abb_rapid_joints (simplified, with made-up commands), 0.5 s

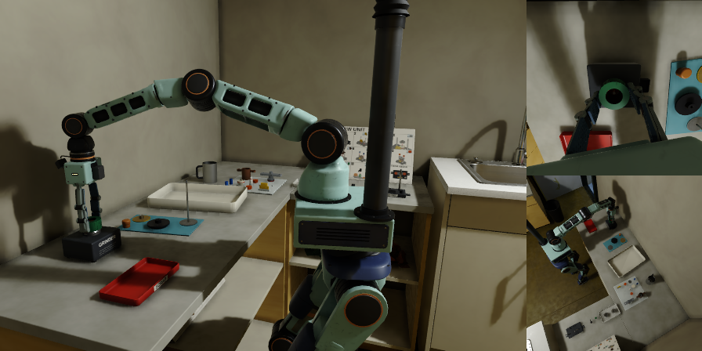R joints 12 66 29 50 -28 70 -172, 699 0 100, -1 0 -100, 6 -100 0, 57. Torso joints 377. Camera 81 944 494, 11 -96 -24, -99 -12 1
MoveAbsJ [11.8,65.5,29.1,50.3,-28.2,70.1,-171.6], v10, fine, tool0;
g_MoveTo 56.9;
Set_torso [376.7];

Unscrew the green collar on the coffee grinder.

MoveAbsJ [11.6,65.7,29.3,49.7,-28.3,70.5,-172.7], v10, fine, tool0;
g_MoveTo 68.1;
